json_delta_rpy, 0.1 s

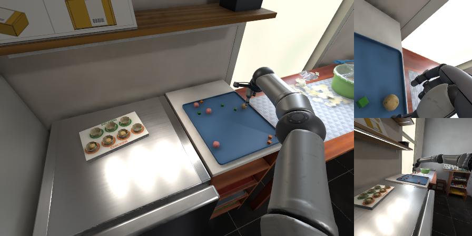R 580 -580 62, -1 0 -100, 74 -68 0, 38, tips 13 5 104, 13 74 106, 6 36 62, -9 34 55. Base. Camera 127 -34 562, 65 -27 -71, -38 -92 0

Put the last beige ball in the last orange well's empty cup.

{"arm": {"position": {"x": 0.2, "y": -0.2, "z": 0.3}}}
